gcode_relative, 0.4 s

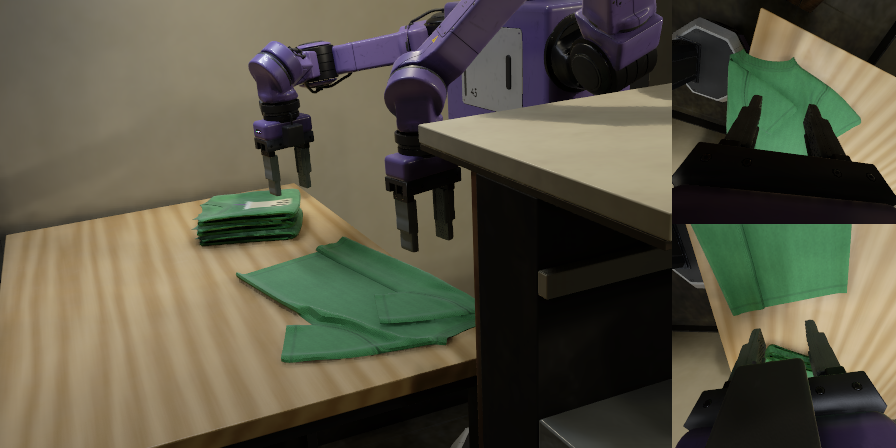R 489 -104 154, -2 -1 -100, 98 20 -2, 51. L 411 281 154, -2 0 -100, 98 20 -2, 52. Base. Camera 870 1194 526, -32 -89 -32, -93 36 -8

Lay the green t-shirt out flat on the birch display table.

T1 G91 G1 X15.8 Y3.2 Z5.6 A0.2 B-0.6 C0.1 S51.3
T2 G91 G1 X16.4 Y3.0 Z5.3 A0.3 B-0.8 C0.0 S52.0
